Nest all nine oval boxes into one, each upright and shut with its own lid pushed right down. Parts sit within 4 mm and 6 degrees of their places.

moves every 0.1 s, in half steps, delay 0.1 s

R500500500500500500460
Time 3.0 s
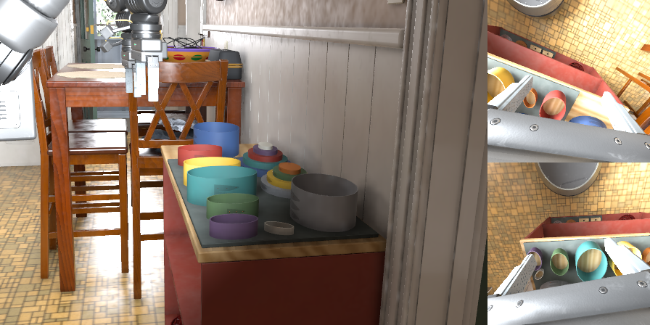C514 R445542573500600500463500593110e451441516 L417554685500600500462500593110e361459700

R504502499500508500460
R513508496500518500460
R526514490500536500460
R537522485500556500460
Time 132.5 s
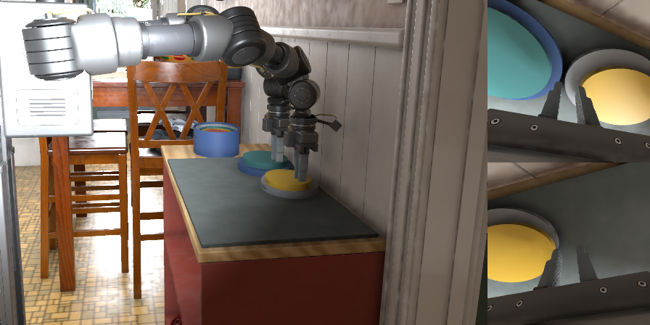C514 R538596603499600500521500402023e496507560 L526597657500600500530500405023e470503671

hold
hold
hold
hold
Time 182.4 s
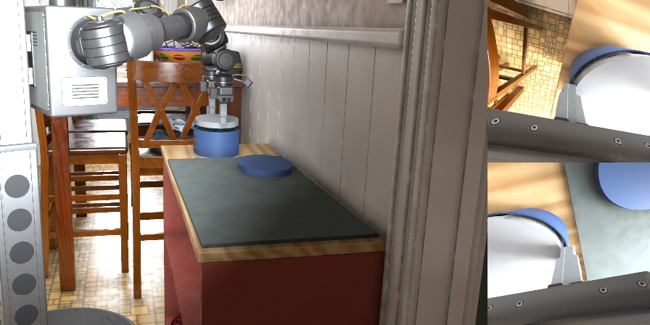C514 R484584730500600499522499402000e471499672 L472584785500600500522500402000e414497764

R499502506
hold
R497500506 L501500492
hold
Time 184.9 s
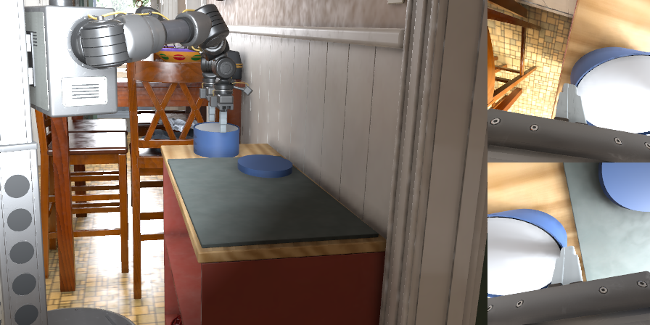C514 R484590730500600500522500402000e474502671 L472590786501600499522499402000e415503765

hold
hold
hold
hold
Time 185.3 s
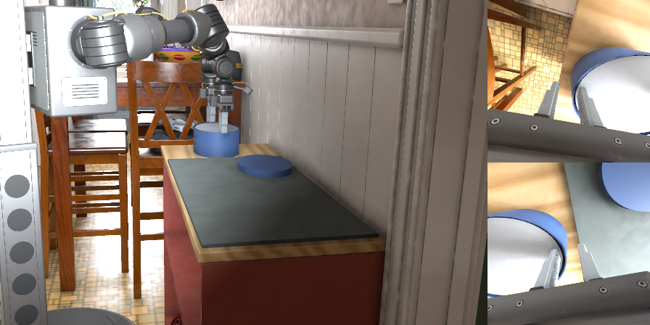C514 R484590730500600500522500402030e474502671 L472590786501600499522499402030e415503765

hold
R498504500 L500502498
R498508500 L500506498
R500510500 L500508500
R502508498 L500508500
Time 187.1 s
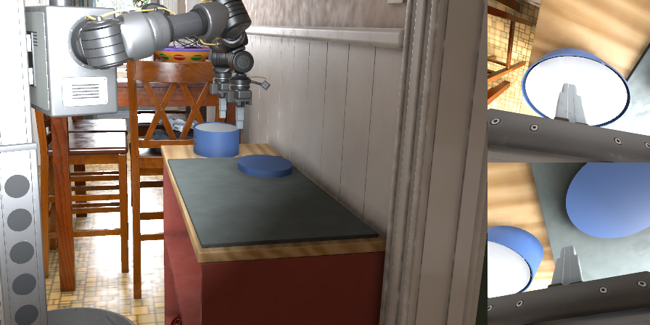C514 R502584709500600501532501405000e493494649 L485584761500600500535500406000e426501748

R566504419498488500500e538486433 L539504425500490500500
R566504423498490502500e534492436 L528502449500494500500
R549504441500492502500e525496451 L513502478500496500500
R534500461500494500500
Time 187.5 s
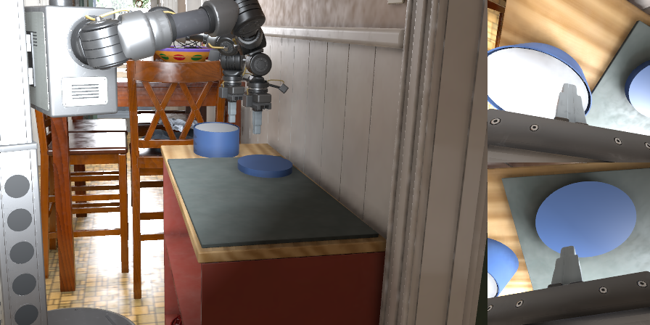C514 R515585693500600500539500408000e500492636 L492585748500600500541500409000e432504737

R515500482
hold
R500500500
hold
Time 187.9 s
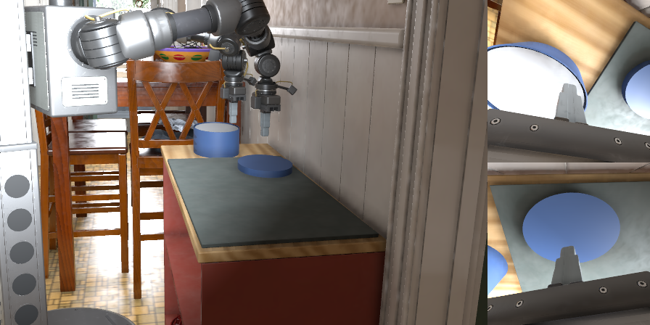C514 R518585689500600500541500409000e501492634 L492585748500600500541500409000e432504737

hold
B500500495
B500500481
R500500498 L500498498 B500500463
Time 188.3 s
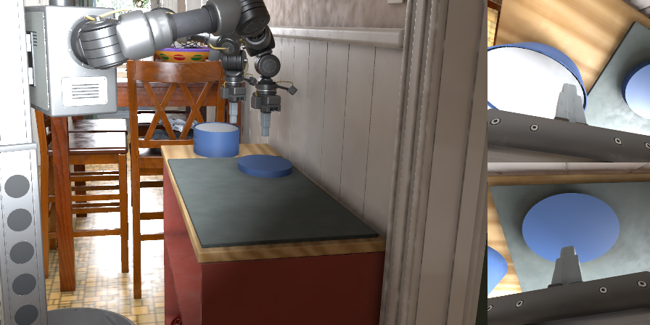C514 R518585689500600500540500409000e501492633 L493585747500600500541500409000e432504737

L503498492 B500500449
R503500492 B500500444
B500500450
B500500464
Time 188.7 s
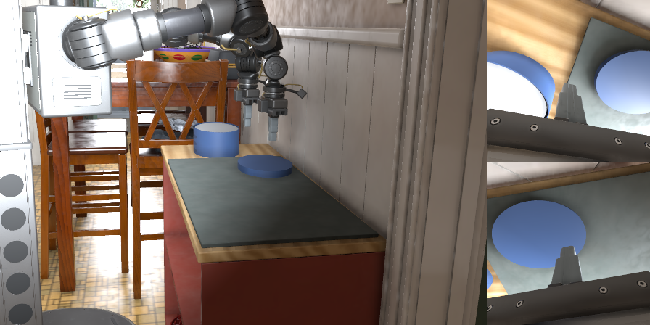C514 R525585663500600500526500403000e498492610 L509585725500600500526500403000e448504723

B500500482
R497498508 L497500508
hold
L500500502
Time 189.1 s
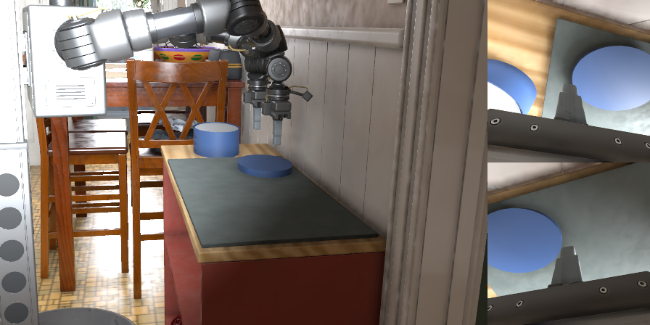C514 R525585656500600500521500402000e497491606 L512585719500600500521500402000e451503721

hold
hold
hold
R500500502
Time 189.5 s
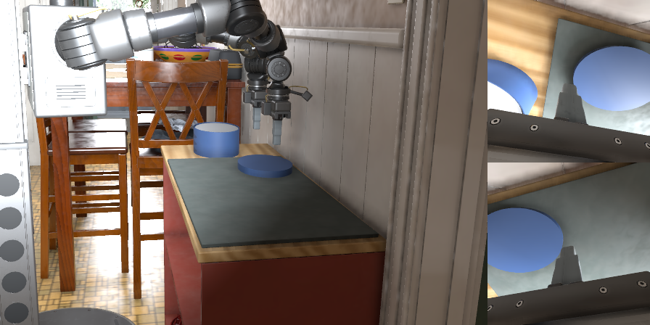C514 R525585656500600500521500402000e497491606 L512585719500600500522500402000e451503721

hold
hold
hold
R500514500 L500514500
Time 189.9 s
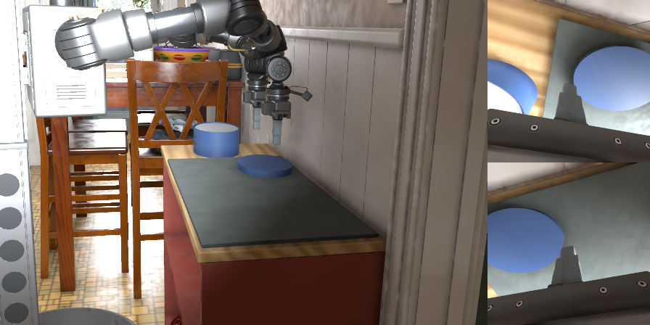C514 R525585656500600500521500402000e497492606 L512585719500600500522500402000e451503721

R500532502 L500532500
R502556502 L500556500
R502572502 L500572500
R502576502 L500576500
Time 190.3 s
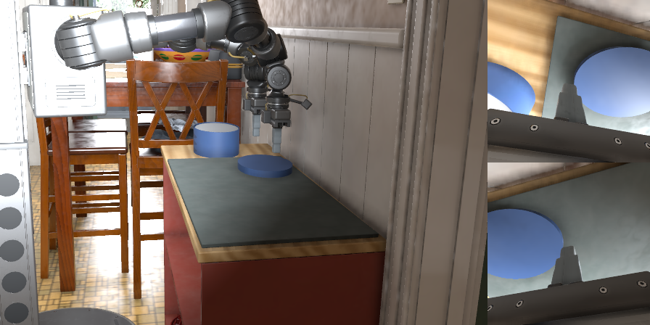C514 R526595657500600500521500402000e498499608 L512595719500600500522500402000e451510721

R500568500 L502568500
R500550500 L500550500
R498534500 L500534498
R499518506 L501518494
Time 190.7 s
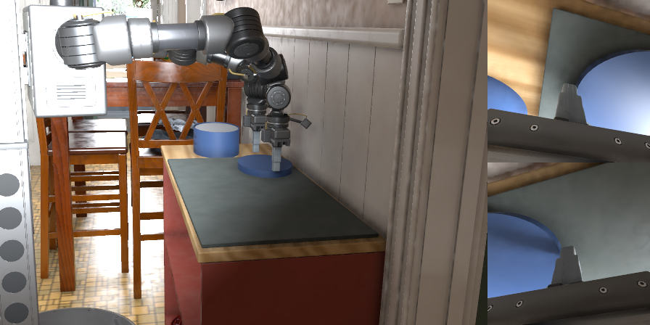C514 R526606657500600500521500402000e499507609 L512606719500600500522500402000e452519718

R499506510 L501506490500502500500
R498500512 L501500490
R497498510 L501500492
hold
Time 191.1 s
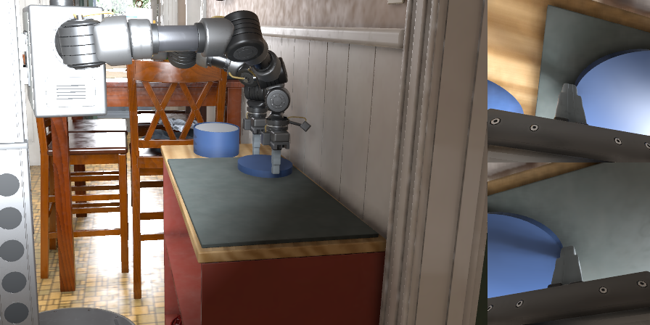C514 R526607658500600500521500402000e498508611 L513607718500600501521501402000e452520716

hold
R497482510 L501484496
R494464515502500500500 L498466502
R483442530502502500500 L491444517498502498500
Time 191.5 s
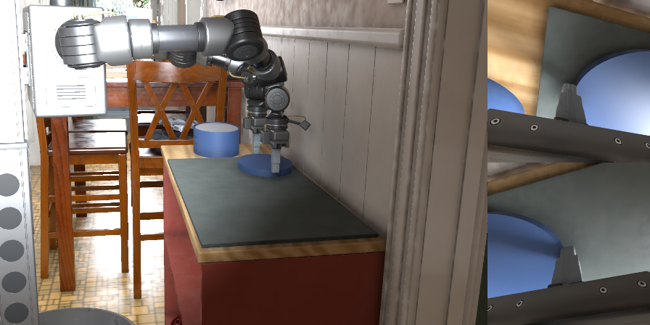C514 R525604659500600499521499402000e498505611 L513604718500600501521501402000e452517717

R473432547502504500500 L485432534498504500500
R467426560502504500500 L481426548496506499500
R464430565502504500500 L478430553496506499500
R461436571502506500500 L477436557496508499500
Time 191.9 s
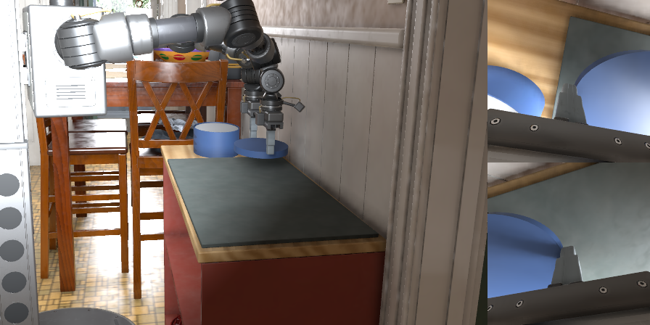C514 R520590668501600499518499402000e495497617 L509591728500600501518501402000e449505732

R457446575502506502500e472470553 L475446563498508500500
R454460582504508503500e467474560 L472458569498508500500
R451472586504508501500e466490566 L471472575496508499500
R448484589502508500500e461502571 L471484577496510501500
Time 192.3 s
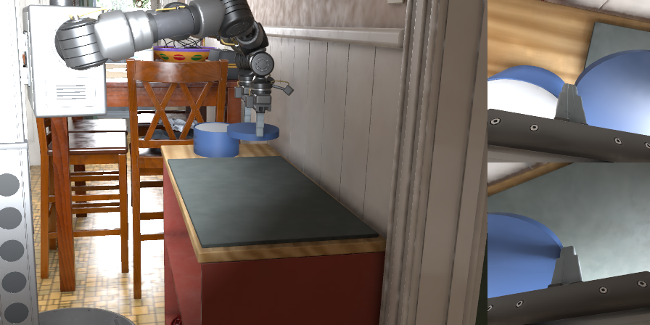C514 R513583681500600500513500401000e491493625 L504583741501600501514501401000e444499742

R448490591502508500500 L470492579498510502500
R450496592502508500500 L470496579498510500500
R451496588504508501500 L471496575498508500500
R459498573504506501500 L475496559498508500500
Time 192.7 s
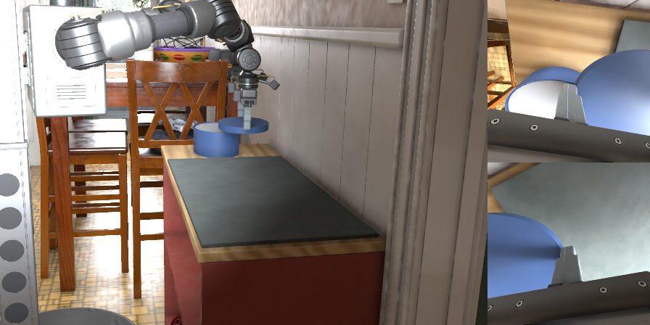C514 R502581700500600499506499400000e479495644 L498581760500600501507501400000e437496755

R470498554 L484498540
R483498530 L494498515
L498498500
R499498508
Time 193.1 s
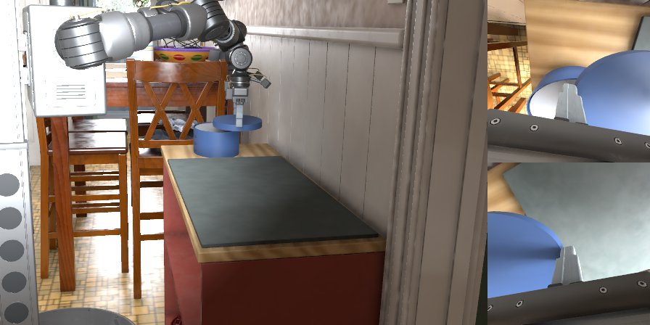C514 R498581706500600500505500400000e474497650 L495581767501600501505501400000e435496758

hold
hold
hold
hold
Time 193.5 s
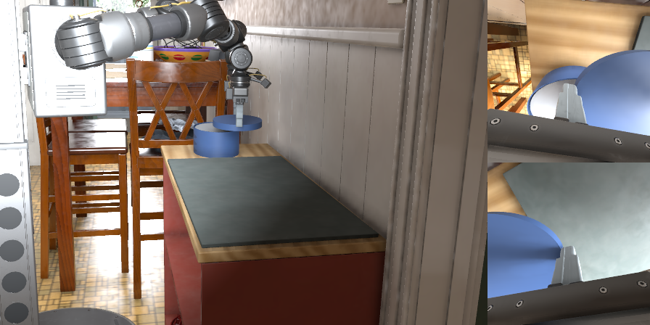C514 R498581706500600500505500400000e474497651 L495581767501600501505501400000e435496758

hold
B500500505
L501498490496502499500 B500500519
L499498494 B500500537
R494498511 B500500550
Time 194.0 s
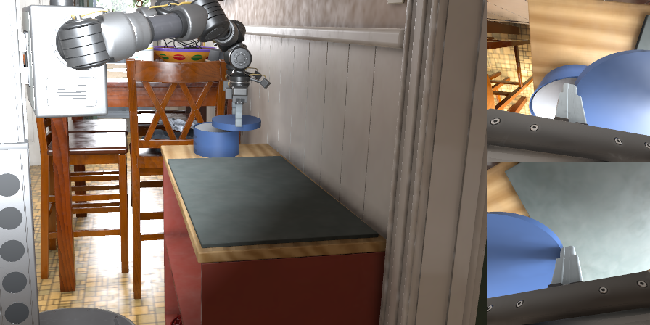C514 R496581711499600500508500400000e473497656 L491581771500600501508501400000e428496762

L496500497496500499500 B500500552
B500500542
B500500524
L508496485
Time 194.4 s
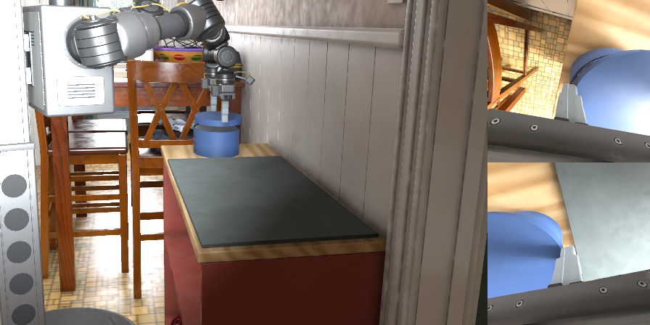C514 R484581728500600499521499402000e470497668 L471581787501600501522500402000e414496768

R502498498
hold
L501500492
L501500494
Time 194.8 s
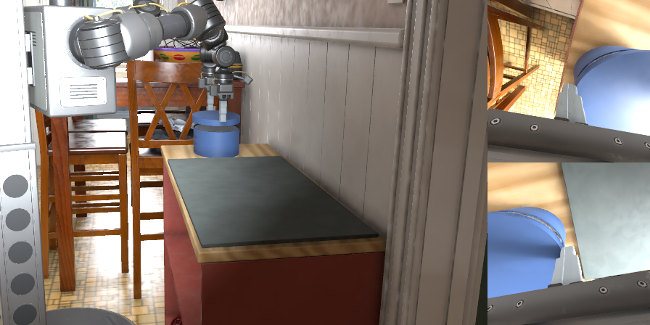C514 R484581728500600500522500403000e471497670 L470581788500600501523501403000e412496769

hold
hold
hold
hold
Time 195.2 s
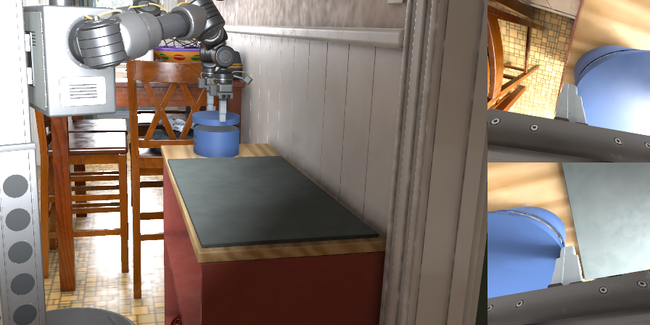C514 R484581729500600500522500403000e471497670 L470581788500600501523501403000e413496768

hold
R499502504502502500500 L503502490498502500500
R502508500502502498500 L506506487498504502500
R502510500 L506510487
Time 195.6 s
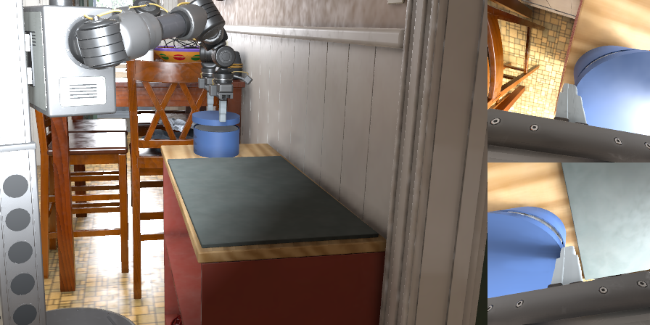C514 R484581728500600499521499402000e471497669 L470581788500600501522501403000e413496768

R499508504502500500500 L505510491
R497506506 L503508492
R497506506 L501506492
R497502506
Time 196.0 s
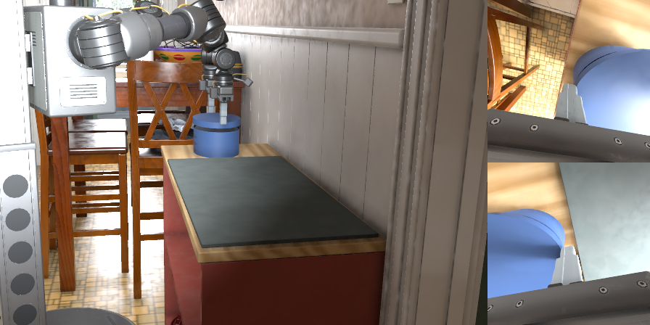C514 R484583728500600499521499402000e471498670 L471583788499600501521501402000e414497767

hold
hold
R497508506 L505508491
R499516506 L505516493
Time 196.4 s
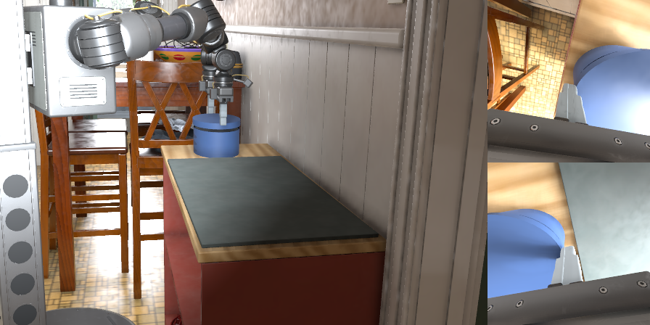C514 R484584728500600499521499402000e471498670 L471584787499600501521501402000e414498768

R499526506 L505526491
R499528506 L503528492
R497524506 L503526492
R497516506 L503518492
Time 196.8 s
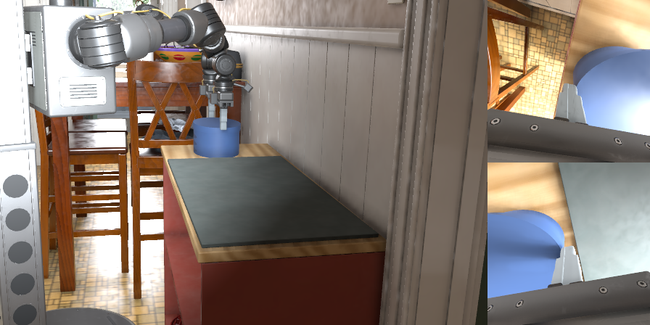C514 R485589728500600499521499402000e471503670 L471589787499600501521501402000e415502767

hold
hold
hold
R500500500 L501500496
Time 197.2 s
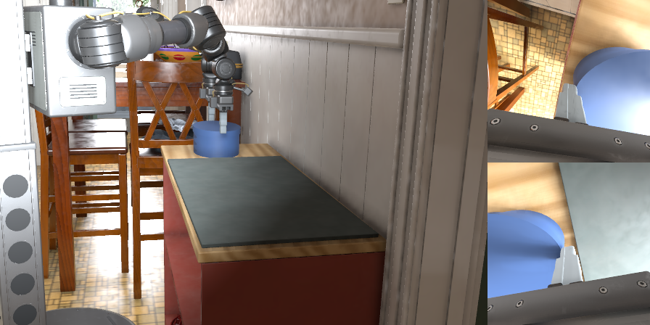C514 R484591728501600499521499402000e471503670 L471591787499600501521501402000e415502767

R501498494 L500500502
R501498492 L499500504
R501500494502502500500 L499500504
L497500504
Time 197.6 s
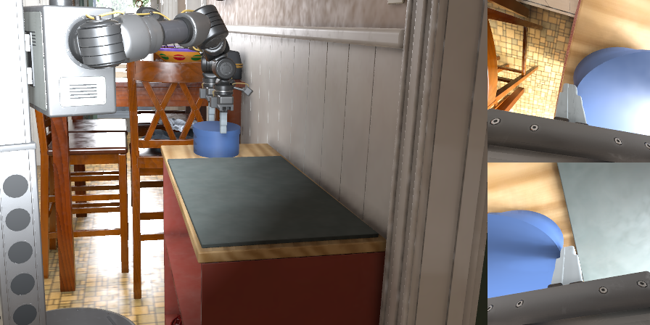C514 R485590727500600500521500402000e474503668 L471591788500600500521500402000e415503767

R500500498
hold
hold
hold
R500494500 L500492498
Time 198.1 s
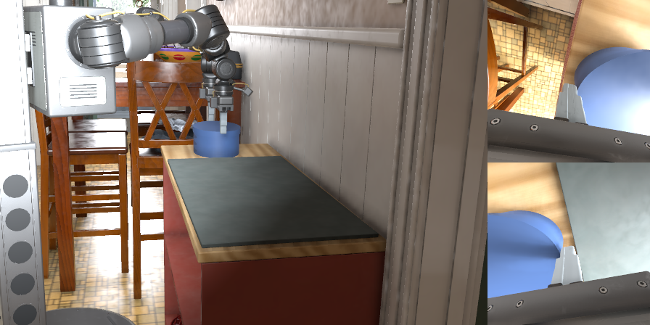C514 R485591727500600501521501402000e474503668 L471591788500600500521500402000e415503767

R500488500 L500486500
R498488500
R498494498500500500530 L500496500500500500530
hold
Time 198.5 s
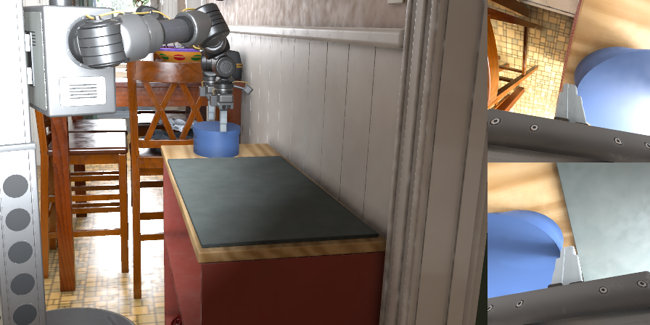C514 R484589727500600501521501402000e474501668 L471589788500600500521500402000e415502767

R502500500
hold
hold
hold
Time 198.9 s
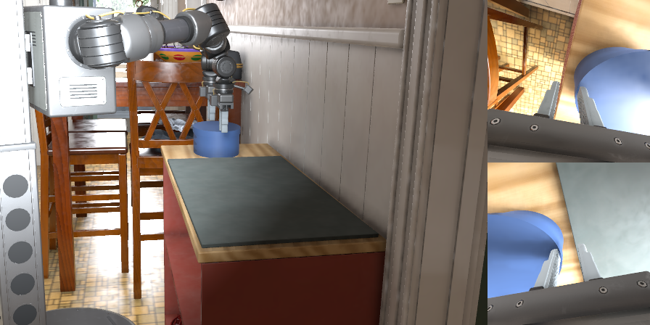C514 R485589727500600501521501402030e474501668 L471589788500600500521500402030e415502767

hold
R500502500
R500504500 L500504500
R500506500 L500506500
R500506500 L500506500
hold
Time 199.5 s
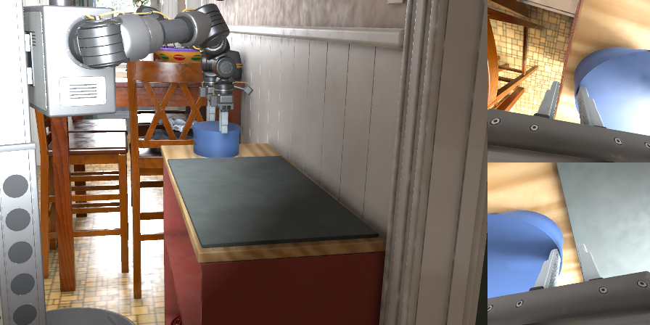C514 R485589727500600501521501402030e474502668 L471590788500600500521500402030e415502767

hold
R500486500 L498486498
R497468495500500500540 L496464497500500500540
R489442478500500500540 L481434491500500500540
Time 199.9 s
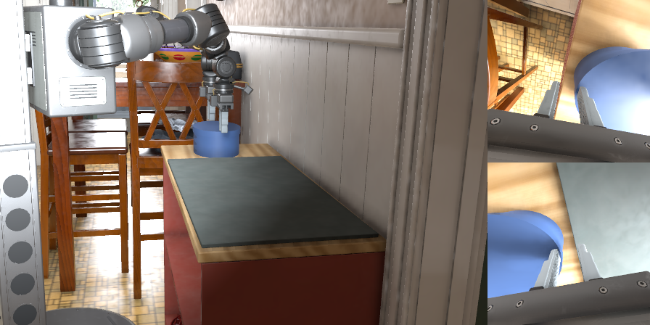C514 R485588727500600501521501402030e474502668 L471588788499600500521500402030e415502767

R478426458500500500540e530430458 L462414482500500500540
R468424441500500500540e537420443 L445408474500500498540
R460430427498500500540e538424435 L436410470500500498540e424422535
R459434423498500500534e530422434 L431416472500500500540e426420525
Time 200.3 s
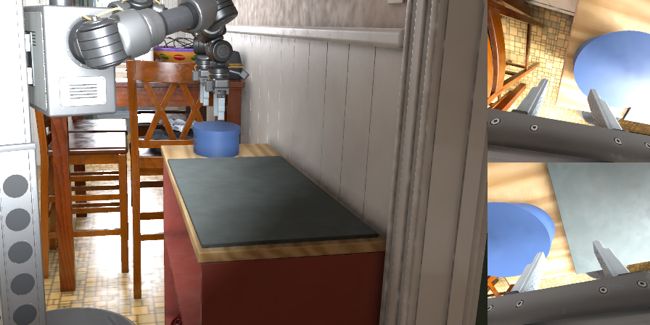C514 R479573716501600501521501402090e482486656 L461570784501600500521500402072e401486775

R459434421e524426435 L435420472500500502538e433428514
R459436423e519438436 L449438476e448444507
R462440428e517450440 L466458483e466458499
R472454443e505452452 L483480491e482474495
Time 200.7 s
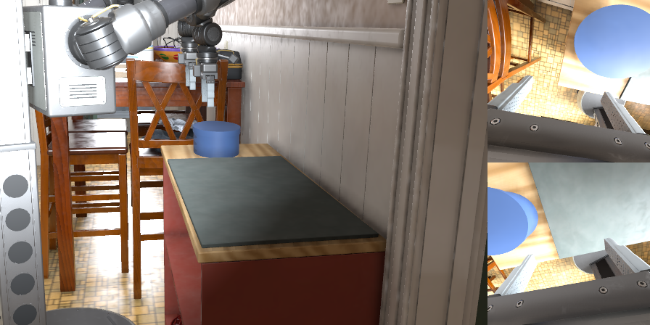C514 R471561703502600501521501402110e485475646 L451557780501600501521501402110e392475777

R481470463e495456467
R491486480e492472485
R495494493
L498500500
